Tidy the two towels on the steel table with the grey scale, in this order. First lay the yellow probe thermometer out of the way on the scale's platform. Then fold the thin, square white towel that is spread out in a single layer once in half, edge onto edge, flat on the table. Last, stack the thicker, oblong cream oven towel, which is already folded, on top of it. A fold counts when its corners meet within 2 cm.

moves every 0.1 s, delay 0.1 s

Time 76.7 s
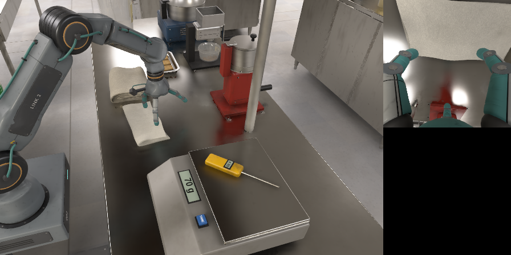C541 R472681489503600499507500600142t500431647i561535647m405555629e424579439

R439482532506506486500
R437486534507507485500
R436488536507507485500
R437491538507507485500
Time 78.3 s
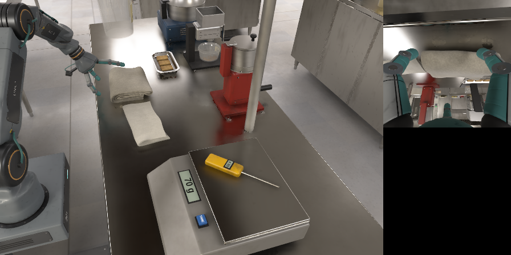C541 R410679536548587511522475594142t500431647i561535647m405555629e378584462

hold
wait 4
R502499499
hold
hold
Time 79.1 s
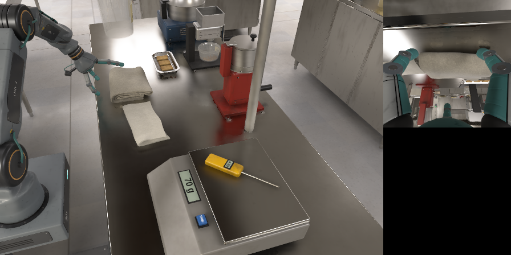C541 R409680538548587512522475594142t500431647i561535647m405555629e378585462

hold
hold
Rt500508501i488493502
Rt500525503i483490502
Rt500525503i483490502
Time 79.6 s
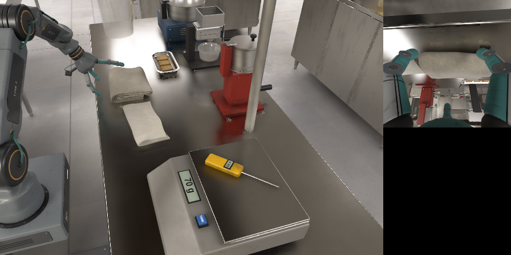C541 R409680538548587512522475594142t500432647i559534647m405555629e378585462

Rt500525501i483491500
Rt500524498i484491499
Rt500519497i485491499
Rt500513497i487492499
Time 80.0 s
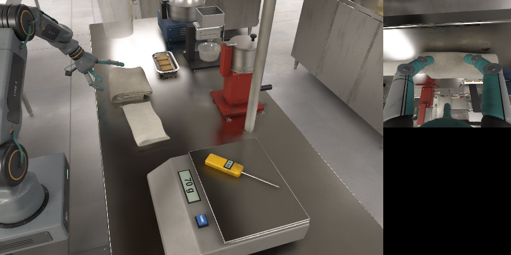C541 R409680538548587512522475594109t500466649i537522649m405555629e378585462

Rt500507497i488493499
Rt500502499i491495499
Rt500499500i494497499
hold
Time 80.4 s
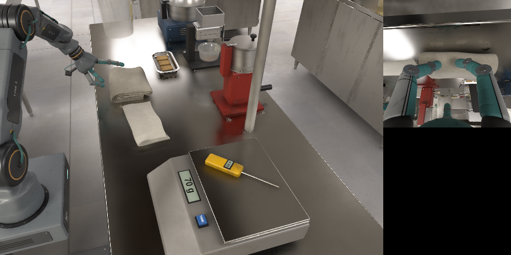C541 R409680538548587512522475594089t500479646i522513647m405555629e378585462

hold
R501508500
R502519500
R504529500
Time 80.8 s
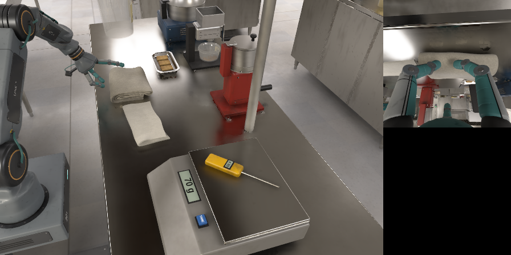C541 R409681538548587512522475594088t500477646i520512647m405555629e378585462

R507534501
R516528503
R525520505
R529510506
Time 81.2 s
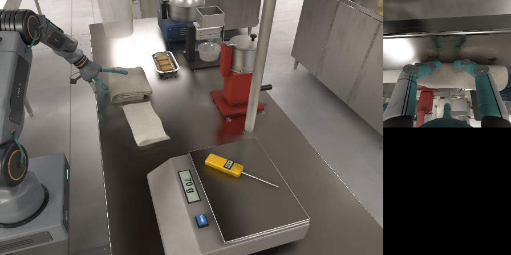C541 R412691539548587512522475594088t500477646i520512647m405555629e379590466

R526504506
R518501504
hold
hold
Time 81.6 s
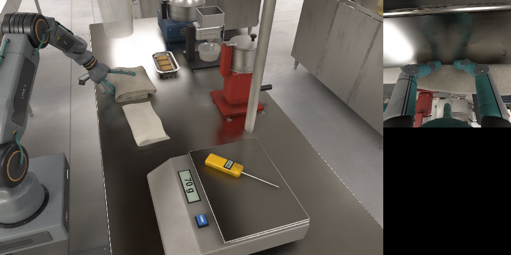C541 R419693541548587512522475594088t500477646i520511647m405555629e384593468

R502499499
hold
hold
Rm505497505
Rm513492511
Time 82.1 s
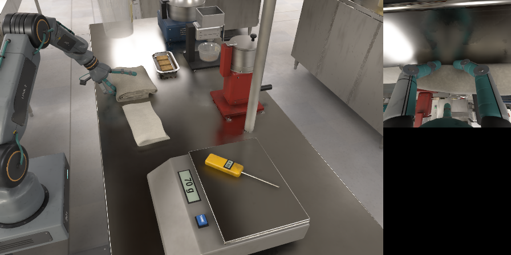C541 R420693541548587512522475594088t500477646i520511647m405555629e384593468

Rm515491512
Rm515491511
Rm516491509
Rm516490508
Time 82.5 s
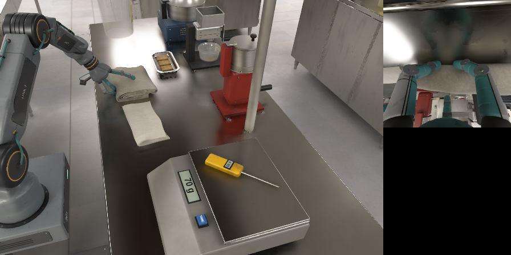C541 R420693541548587512522475594075t500477646i520511647m421546642e384593468

Rm517490507
Rm517490505
Rm517490504
Rm517490503
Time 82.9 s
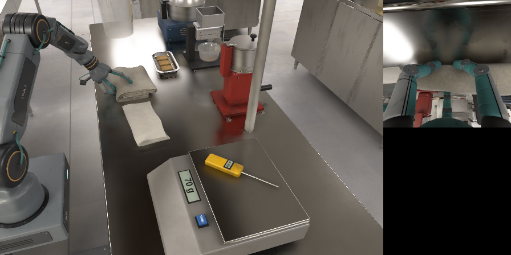C541 R420693541548587512522475594060t500477646i520511647m440534650e384593468

Rm517490502
Rm517490501
Rm517490501
R500500499500500500500m517490500
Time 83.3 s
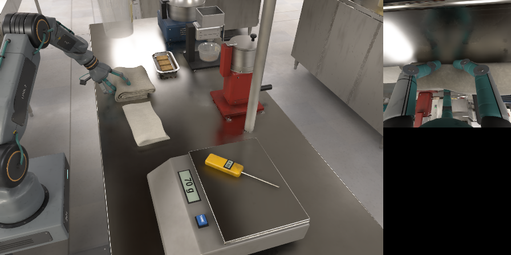C541 R420692541548587512522475594053t500477646i520511647m450529652e384593468

Rm517490500
hold
Rm516491499
R502496499
R504491500
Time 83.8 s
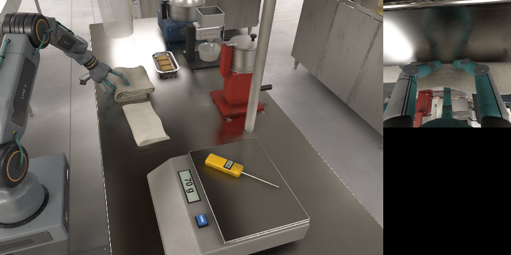C541 R420692541549586512521475594050t500477647i521510647m455526652e384593468

R508483501m514491499
R511476502m513492498
R516468503m511492498
R520461504m509493498
